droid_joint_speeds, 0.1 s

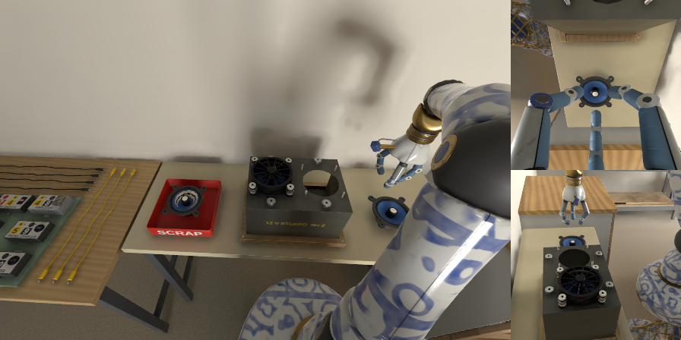R joints 32 19 5 90 -1 71 3, 464 -217 230, 0 2 -100, 86 -50 -1, 42, tips 0 -29 147, 25 15 146, -25 15 147. Torso joints 487. Base. Camera 20 155 711, 69 4 -73, 5 -100 0

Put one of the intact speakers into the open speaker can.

[0.28, 0.52, -0.02, -0.02, -0.05, -0.49, -0.28, 0.70, 0.000, 0.000, 0.000, 0.000, 0.000, 0.000, 0.000, 0.000, 0.000, 0.001, 0.000, 0.000, 0.00]
